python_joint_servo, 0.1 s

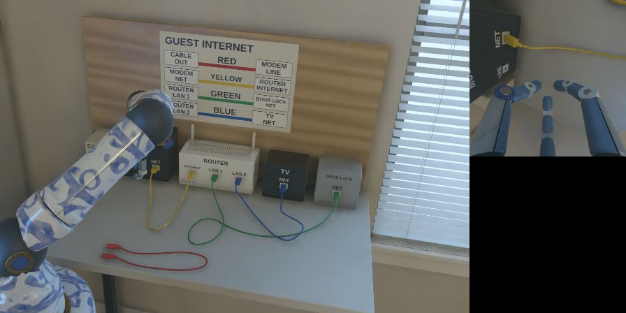R joints 52 53 68 94 -46 51 -146, 609 -24 107, 25 23 -94, -96 20 -21, 23, tips 0 -20 146, 17 10 147, -17 10 147. Torso joints 503. Base. Camera -616 -497 848, 87 12 -47, 16 -99 4
arm.servo_j([0.912, 0.931, 1.186, 1.640, -0.796, 0.889, -2.547])
arm.gripper.move(0.023)
arm.move_thumb(0.000, -0.020, 0.146)
arm.move_index(0.017, 0.010, 0.147)
arm.move_middle(-0.017, 0.010, 0.147)
torso.move(0.503)
base.move(0.000, 0.000, 0.000)

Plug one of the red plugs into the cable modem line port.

arm.servo_j([0.818, 1.060, 1.201, 1.391, -0.713, 1.219, -2.785])
arm.gripper.move(0.024)
arm.move_thumb(0.000, -0.020, 0.147)
